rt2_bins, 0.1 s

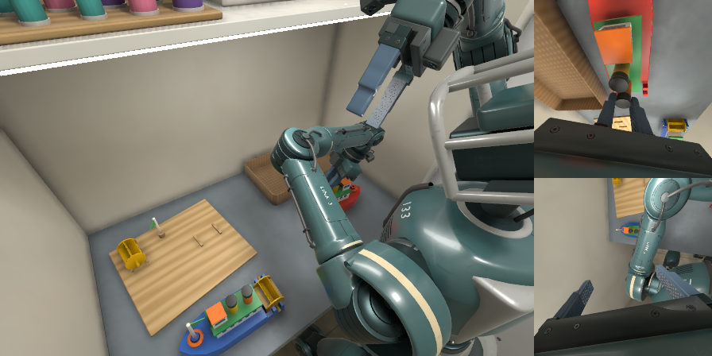R 197 159 543, -5 54 -84, 24 -81 -54, 110. L 397 -58 131, 19 40 -90, -90 43 0, 24. Base. Camera 18 450 710, 60 -42 -68, -56 -83 2

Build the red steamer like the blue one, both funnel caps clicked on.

0 128 128 128 128 128 128 0 128 128 128 128 128 128 221 128 128 128
